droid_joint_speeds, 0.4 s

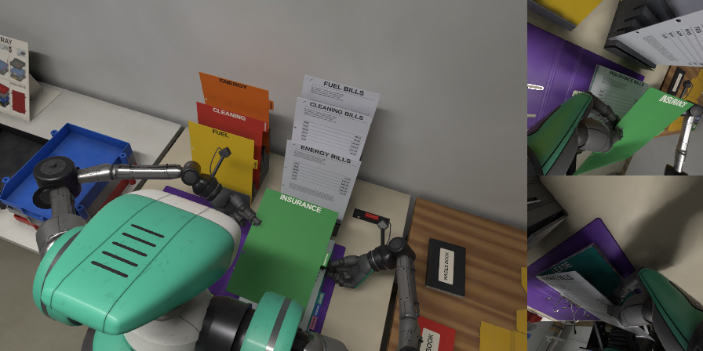R joints 35 62 -33 86 114 -96 83, 406 -255 63, -35 94 -4, -8 -7 -99, 0, tips 15 42 124, 20 52 124, 8 53 124, -10 41 57, -20 37 55. L joints 90 52 -89 118 113 -43 107, 404 -47 193, -36 -93 -8, -41 8 91, 0, tips 15 -42 123, 21 -53 125, 7 -52 124, -9 -40 62, -20 -37 56. Torso joints 203. Base. Camera -153 -252 1137, 59 20 -78, 35 -94 2

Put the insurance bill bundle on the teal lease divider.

[0.00, 0.00, 0.00, 0.00, 0.00, 0.00, 0.00, 1.00, 0.000, 0.000, 0.000, 0.000, 0.000, 0.000, 0.000, 0.000, 0.000, 0.000, 0.000, 0.000, 0.000, 0.000, 0.000, 0.00, -0.03, -0.01, 0.00, -0.03, 0.03, 0.03, 1.00, 0.000, 0.000, 0.000, 0.000, 0.000, 0.000, 0.000, 0.000, 0.000, 0.000, 0.000, 0.000, 0.000, 0.000, 0.000, 0.000, 0.000, 0.000, 0.000]
